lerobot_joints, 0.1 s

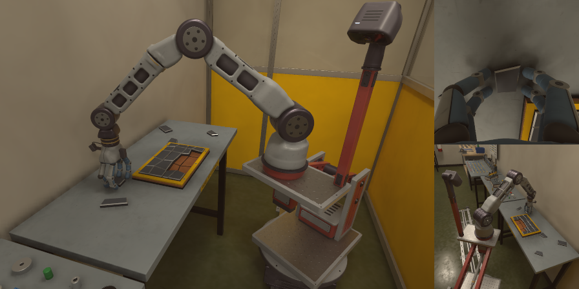R joints 35 47 89 0 45 110, 814 -361 15, 0 0 -100, -82 -57 0, 54, tips 19 -34 146, 18 35 147, -18 35 147, -18 -35 146. Torso joints 362. Base. Camera 1051 476 546, -59 -68 -43, -76 65 2
{"j1.pos": 35.0, "j2.pos": 46.5, "j3.pos": 88.7, "j4.pos": -0.3, "j5.pos": 44.6, "j6.pos": 110.3, "grip.pos": 43, "thumb_x.pos": 18.8, "thumb_y.pos": -34.3, "thumb_z.pos": 146.2, "index_x.pos": 18.4, "index_y.pos": 35.5, "index_z.pos": 146.7, "middle_x.pos": -18.4, "middle_y.pos": 35.2, "middle_z.pos": 146.5, "ring_x.pos": -18.4, "ring_y.pos": -34.9, "ring_z.pos": 146.3, "t1.pos": 361.5, "forward.pos": 0.0, "left.pos": 0.0, "turn_left.pos": 0.0}

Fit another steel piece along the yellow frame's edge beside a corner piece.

{"j1.pos": 35.0, "j2.pos": 46.9, "j3.pos": 88.8, "j4.pos": -0.2, "j5.pos": 44.1, "j6.pos": 110.0, "grip.pos": 34, "thumb_x.pos": 18.8, "thumb_y.pos": -27.8, "thumb_z.pos": 146.1, "index_x.pos": 18.4, "index_y.pos": 28.0, "index_z.pos": 146.7, "middle_x.pos": -18.4, "middle_y.pos": 28.2, "middle_z.pos": 146.5, "ring_x.pos": -18.4, "ring_y.pos": -27.9, "ring_z.pos": 146.3, "t1.pos": 361.3, "forward.pos": 0.0, "left.pos": 0.0, "turn_left.pos": 0.0}
